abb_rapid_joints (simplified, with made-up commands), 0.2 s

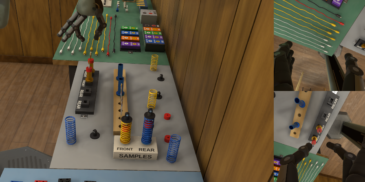R joints 126 28 -114 131 -65 22 1, 381 -107 1034, -3 0 -100, -99 -17 3, 35, tips 0 -27 145, 23 103 129, 0 26 146, -23 103 129. L joints 140 49 -130 122 -74 26 -114, 446 276 1079, 0 0 -100, 0 -100 0, 126, tips 0 76 145, 23 -74 147, 0 -74 147, -23 -74 147. Torso joints 749. Base. Camera 153 -1054 1451, 35 76 -55, 93 -37 8
T_ROB_R: MoveAbsJ [126.1,28.2,-114.1,131.2,-64.8,21.7,1.2], v10, fine, tool0;
T_ROB_R: g_MoveTo 35.2;
T_ROB_R: Set_thumb [0.0,-27.2,145.1];
T_ROB_R: Set_index [23.0,102.5,129.2];
T_ROB_R: Set_middle [0.0,25.7,146.2];
T_ROB_R: Set_ring [-23.0,102.6,129.1];
T_ROB_L: MoveAbsJ [139.9,48.9,-130.2,122.4,-73.9,26.0,-114.1], v10, fine, tool0;
T_ROB_L: g_MoveTo 126.1;
T_ROB_L: Set_thumb [0.0,75.7,144.9];
T_ROB_L: Set_index [23.0,-74.0,146.5];
T_ROB_L: Set_middle [0.0,-74.0,146.5];
T_ROB_L: Set_ring [-23.0,-74.0,146.5];
Set_torso [749.4];
Set_base [0.0,0.0,0.0];

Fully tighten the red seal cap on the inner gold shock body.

T_ROB_R: MoveAbsJ [120.8,26.6,-118.4,131.6,-62.3,13.4,-22.2], v300, fine, tool0;
T_ROB_R: g_MoveTo 34.8;
T_ROB_R: Set_thumb [0.0,-27.0,144.7];
T_ROB_R: Set_index [23.0,102.2,129.5];
T_ROB_R: Set_middle [0.0,25.7,146.1];
T_ROB_R: Set_ring [-23.0,102.9,128.9];
T_ROB_L: MoveAbsJ [139.9,48.9,-130.2,122.4,-73.9,26.0,-114.0], v10, fine, tool0;
Set_base [0.0,0.1,0.0];
